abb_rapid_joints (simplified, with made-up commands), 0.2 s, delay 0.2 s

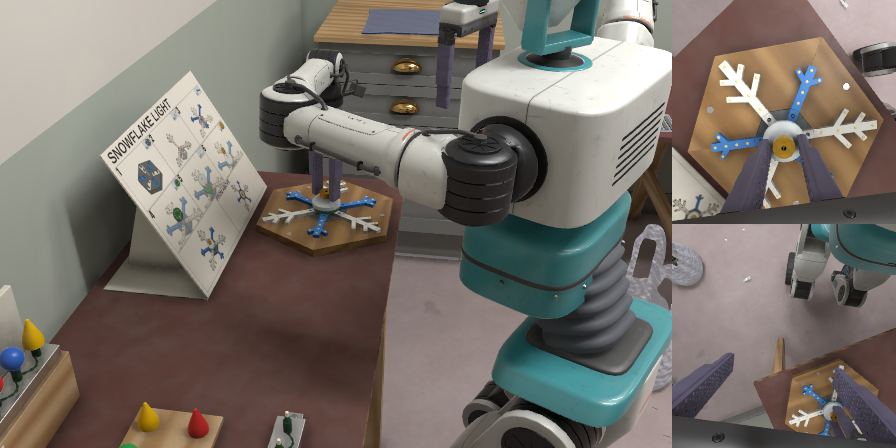R joints -19 138 48 122 -42 81 -124, 317 -196 1072, 0 0 -100, 0 100 0, 128. L joints 91 3 -95 67 -87 86 -27, 511 -23 865, 0 0 -100, -100 2 0, 35. Torso joints 317. Base. Camera -301 938 1529, 55 -67 -51, -77 -63 0
T_ROB_R: MoveAbsJ [-18.6,138.0,47.6,122.2,-42.2,80.6,-123.7], v10, fine, tool0;
T_ROB_R: g_MoveTo 128.0;
T_ROB_L: MoveAbsJ [91.0,3.0,-95.0,66.9,-87.1,85.7,-27.5], v10, fine, tool0;
T_ROB_L: g_MoveTo 35.0;
Set_torso [316.9];
Set_base [0.0,0.0,0.0];

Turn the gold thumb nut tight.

T_ROB_R: MoveAbsJ [-18.3,138.1,47.9,121.5,-41.7,81.4,-124.0], v20, fine, tool0;
T_ROB_L: MoveAbsJ [93.1,3.0,-97.4,67.2,-84.3,84.4,24.2], v50, fine, tool0;
Set_torso [311.7];
